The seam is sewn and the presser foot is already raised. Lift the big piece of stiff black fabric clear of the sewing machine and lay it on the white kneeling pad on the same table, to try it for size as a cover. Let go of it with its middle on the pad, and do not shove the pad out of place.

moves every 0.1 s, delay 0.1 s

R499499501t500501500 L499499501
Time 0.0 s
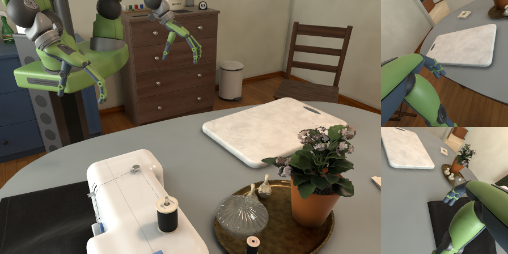C530 R423587451500600500596500472118t515472641i523610644m506610644e354464507 L491592559500600500404500528118t515527641i523390644m506390644e439469629

R499502497500503500500t500506502i500494500m500494500 L500499506
R498507490500507500500t500511502i500488500m500488500 L502499514
R499514481500512500500t500511504i500488500m500488500 L505499526
R499521474500517500500t500511501i500488500m500488500 L508499535
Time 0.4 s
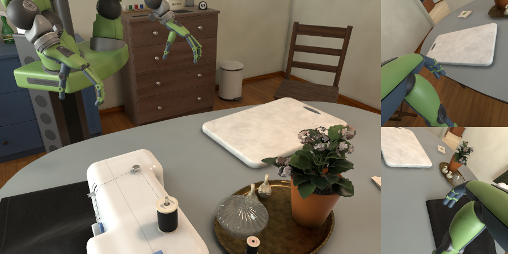C530 R422588448500600500594500467105t515481643i523601644m506601644e355464506 L491592561500600500404500528118t515527641i523390644m506390644e439468630

R498526470500520500500t500509499i500490500m500489500 L509499540
R497527471499521500500t500505498i500495500m500495500 L509500540
R497527475499520501500t500502501i500499500 L508499538
R498526479500519501500t500504504i500494500m500497500 L508499536
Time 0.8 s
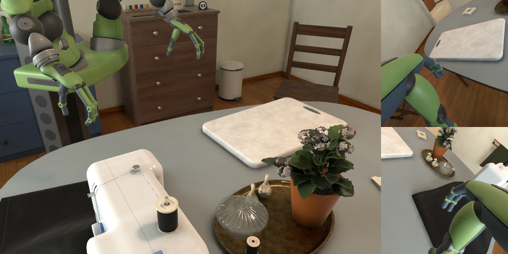C530 R422598438500600501584500446085t515491644i523590644m506590644e366467499 L495592574500600500404500528118t515527641i523390644m506390644e439466638

R498526481500518500500t500496499i500498500m500498500e539512485 L507499534
R498529480500519500500t500499499e553515487 L508500537
R499537477499523500500t500501497e572522488 L510500546
R499544475499527500500 L513499555
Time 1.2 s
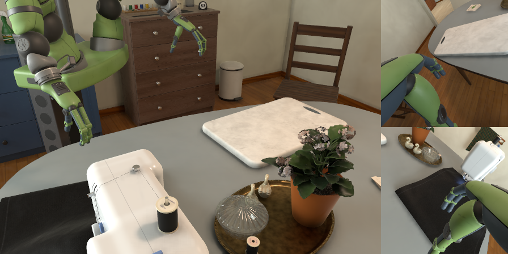C530 R421609431499600502569502428085t515488645i523588644m506589644e380471493 L498592587500600500404500528118t515527641i523390644m506390644e439465647

R498549477499529500500 L514499561
R498549481499527500500t500503500 L513499561
R498540488499521500500t500507502i500494499m500496499e567543497 L510500550
R499528493499514500500t500501500i500501500m500500499e551534502 L507500535
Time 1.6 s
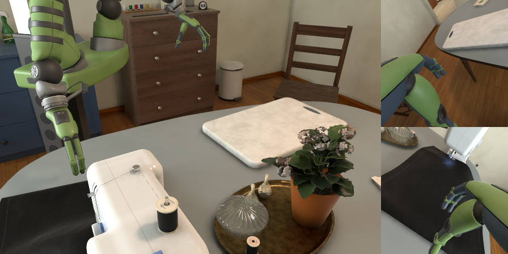C530 R421626423500600502542502409080t515493644i523588644m506588644e407484488 L503592608500600500404500528118t515527641i523390644m506390644e437464660

R499513497500508500500i500502500m500501500e530520505 L503500519
R500505499e514509503
Re505503502
hold
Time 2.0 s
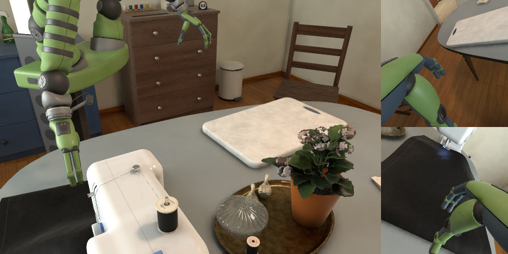C530 R421631421500600502532502405080t515494644i523588644m506588643e420493488 L504592614500600500404500528118t515527641i523390644m506390644e436464666

hold
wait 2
R498498501 L499499501
R498498502
hold
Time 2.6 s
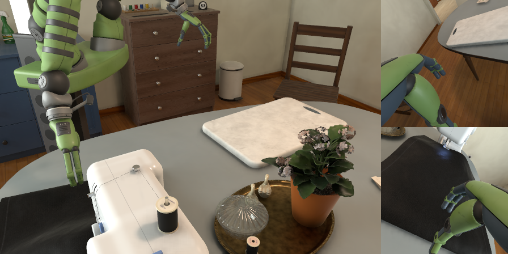C530 R421631421500600502533502405080t515494644i523588644m506588643e421493489 L504592614500600500404500528118t515527641i523390644m506390644e436464666

L499499501
hold
hold
R499506501
R499514502e519518499
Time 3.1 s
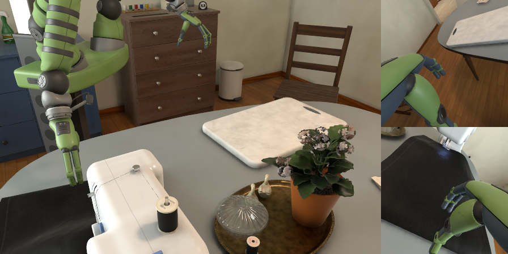C530 R421631422500600502533502405080t515494644i523588644m506588643e421493489 L504592614500600500404500528118t515527641i523390644m506390644e436464666

R498522503e525526498
R498524503e523527496
R499523503e517525494
R499521502e513522494
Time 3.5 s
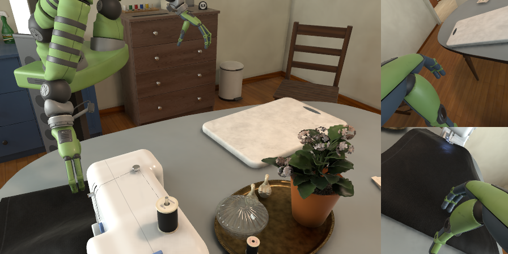C530 R420639422499600502533502405080t515494644i523588644m506588643e427500488 L504592614500600500404500528118t515527641i523390644m506390644e436464666

R500518502e511520495
R499516501e509517495
R499512501
R499510501500499500500
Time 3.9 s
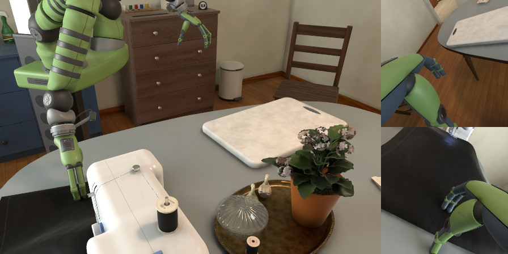C530 R420645422500600501533501405079t515494644i523587643m506587643e431507486 L504592614500600500404500528118t515527641i523390644m506390644e436464666

Rm500502501
Rm500503502
Ri500503502
Rm500504502
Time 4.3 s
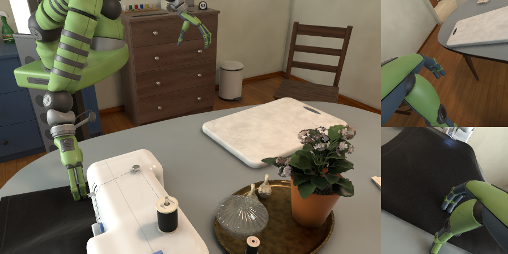C530 R421645422501600499533499406078t515493644i523586643m506586642e433509486 L504592615500600500404500528118t515527641i523390644m506390644e436463666

Rt499500500i500504502
Rt499503501i501498502m500499502
R499505502t500505501i501495501m500496501
R499503502m500496501
R498502503t500505501i500495500m500495500
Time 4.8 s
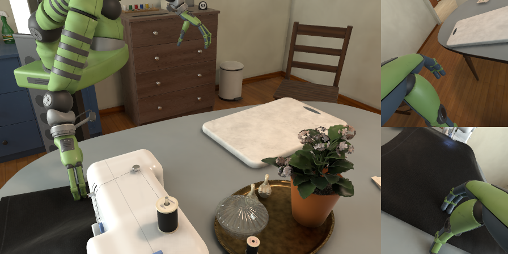C530 R421645422501600499533499406072t515497644i523584644m506584643e433509486 L504592614500600500404500528118t515527641i523390644m506390644e436464666

Rt500505501i500495500m500495500
Rt500505501i500495500m500495500
Rt500505500i500495500m500495500
Rt500505500i500495500m500495500
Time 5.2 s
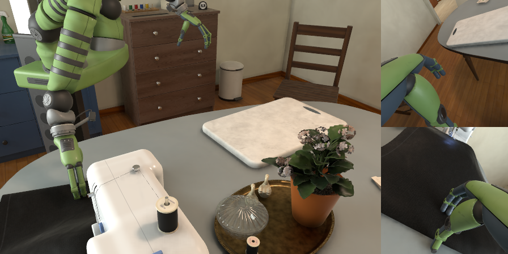C530 R420645422500600500533500406061t515502645i523579643m506578643e432508486 L504592614500600500404500528118t515527641i523390644m506390644e436464666

Rt500505500i500496500m500495500
Rt500505501i500496501m500496501
Rt500505501i500496501m500496501
Rt500505500i500496500m500495500
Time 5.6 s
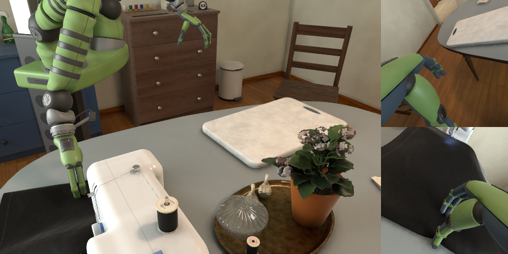C530 R420645422500600501533501406052t515507646i523575644m506574644e432508486 L504592614500600500404500528118t515527641i523390644m506390644e436463666

R499503502i500495500m500495500
Rt500505500i500495500m500495500
Rt500505500m500495500
Rt500505500i500496500m500495500
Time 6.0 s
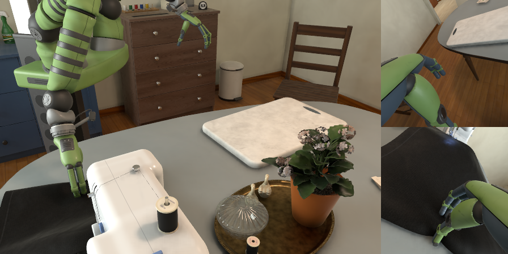C530 R420645422500600501533501406041t515513646i523569643m506567644e432507486 L504592614500600500404500528118t515527641i523390644m506390644e436463666

Rt500505500i500496500m500495500
Rt500505500i500496500m500495500
Rt500505500i500496500m500495500
Rt500505500i500496500m500495500
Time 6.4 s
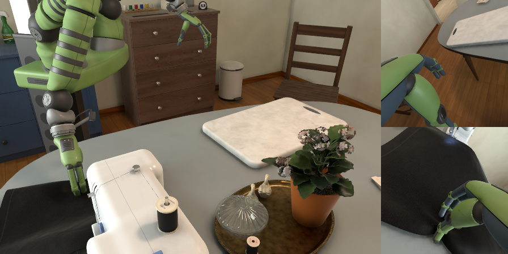C530 R420645422500600502533502406033t515516646i523565643m506562643e432507486 L504592614500600500404500528118t515527641i523390644m506390644e436463666

Rt500505500m500495500
Rt500505500i500497501m500495500
Rt500505500i500497501m500495500
Rt500505500i500496500m500495500
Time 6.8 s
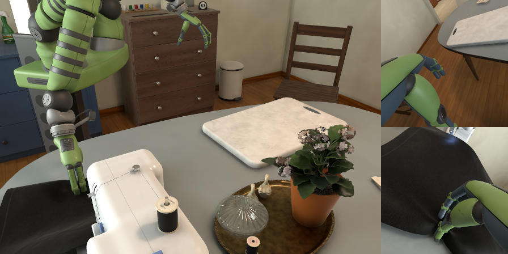C530 R420645422500600502533502406025t515519647i523561643m506556643e431507486 L504592614500600500404500528118t515527641i523390644m506390644e436463666

Rt500505500i500495500m500495500
Rt500505500m500495500
Rt500505500i500496500m500495500
Rt500505500i500496500m500495500
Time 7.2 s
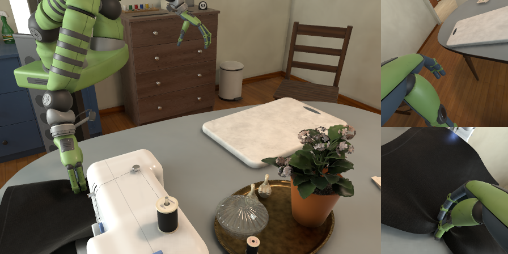C530 R420645422500600502533502406017t515522647i523556643m506550644e431507486 L504592614500600500404500528118t515527641i523390644m506390644e436463666

Rt500505500i500496500m500495500
Rt500501500i500496500m500495500
Ri500496500m500501500
Rt500501500i500496500
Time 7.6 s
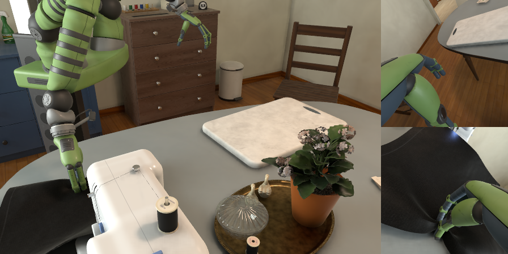C530 R420645422500600502533502406013t515521647i523552644m506546644e431507486 L504592614500600500404500528118t515527641i523390644m506390644e436463666

Rt500501500i500495500
Rt500506501i499497499m500498500
R499502502t501519500i498492496m500493498
R498499504t502531498i497486492m499490495
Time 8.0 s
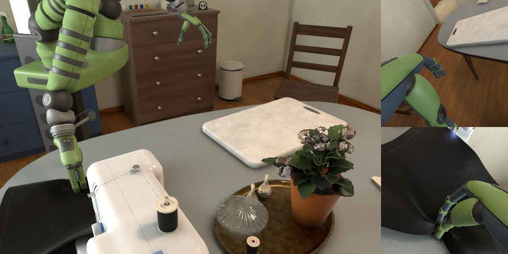C530 R420645422500600502533502406012t515521647i523549643m506547643e431507486 L504592614500600500404500528118t515527641i523390644m506390644e436463666

R498493506499500500500t502534497i497485492m499490495
R496482510t502530496i497485493m499490495
R495471514498500499500
R494461516498500499500t501530496m500489495e493468525
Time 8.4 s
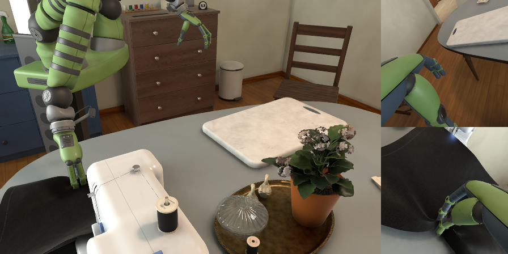C530 R420642424500600501533501406002t516529647i524546642m505545643e432505487 L504592614500600500404500528118t515527641i523390644m506390644e436464666

R494456516497500499500e492465530
R494452515497500499500t501531496m500488495e485460532
R495449515497500499500i495484492
R497445513497500499500e478458540
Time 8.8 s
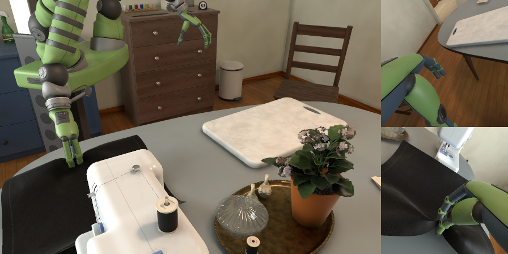C530 R418626430501600497533497406001t515529647i524546642m505544644e428493497 L504592614500600500404500528118t515527641i523390644m506390644e436464666

R500442512496500499500e475458544
R504440510496500499500t502532495m501487493e467457545
R507439509497500499500e459458544
R510439509497500499500e461464547
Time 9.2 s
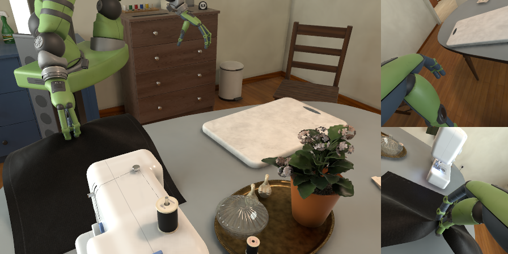C530 R419605433503600493533492406001t515529647i526545643m506545644e419477512 L504592614500600500404500528118t515527641i523390644m506390644e436464666

R512440508497500499500i492484492e466471549
R513443507497500499500t502533495m498486493e466476544
R513446506497500499500e459478534
R512450506i497482491m500486493e451480524
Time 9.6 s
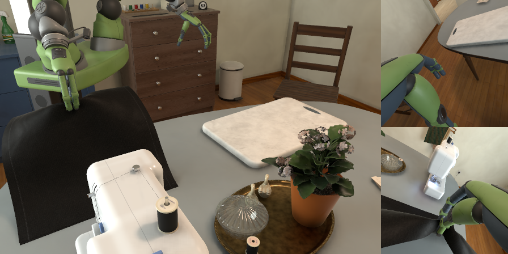C530 R423584436504599489533488406001t513529646i521546643m504544645e405465529 L504592614500600500404500528118t515527641i523390644m506390644e436464666

R511454506498500499500t504532496e447483517
R511457504498500499500e447487511
R512457504498500499500t502533495e450490508
R513454506498500499500e455493509
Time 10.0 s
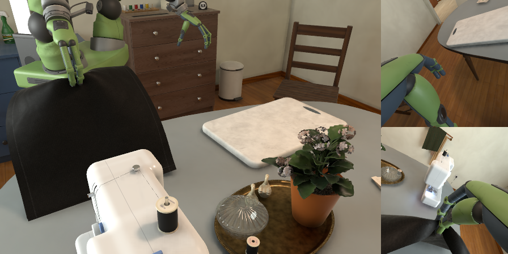C530 R428566437505599486533485407001t516529646i526544643m508544645e382458537 L504592614500600500404500528118t515527641i523390644m506390644e436464666

R514452507t502534495e462495510
R512458506498500500500e471497509
R509468504e481499506
R505482502499500500500e490500503
